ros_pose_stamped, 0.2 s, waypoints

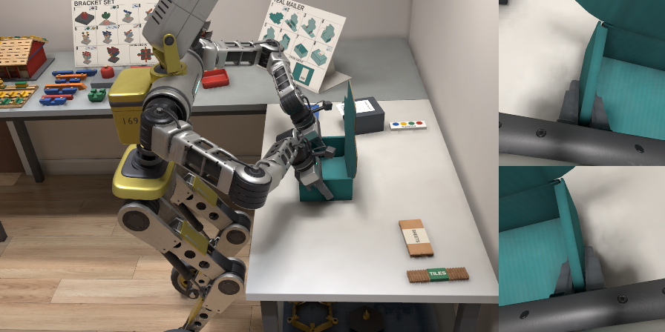R 474 -119 26, 50 1 -87, 2 -100 1, 9. L 476 101 26, 50 1 -87, 3 -100 0, 9. Base. Camera 422 -1373 1017, -11 81 -58, 99 8 -8
right_pose: {position: {x: 0.4737, y: -0.1188, z: 0.0258}, orientation: {x: -0.966, y: -0.011, z: -0.259, w: 0.000}}
right_gripper: {position: 0.0092}
left_pose: {position: {x: 0.4757, y: 0.1013, z: 0.0256}, orientation: {x: -0.966, y: -0.014, z: -0.257, w: 0.003}}
left_gripper: {position: 0.0091}
base: {forward: 0.0000, left: 0.0000, turn_left: 0.000}

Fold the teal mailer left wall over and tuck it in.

right_pose: {position: {x: 0.4774, y: -0.1178, z: 0.0254}, orientation: {x: -0.969, y: -0.015, z: -0.247, w: 0.003}}
right_gripper: {position: 0.0262}
left_pose: {position: {x: 0.4727, y: 0.1012, z: 0.0212}, orientation: {x: -0.969, y: -0.014, z: -0.245, w: 0.003}}
left_gripper: {position: 0.0262}
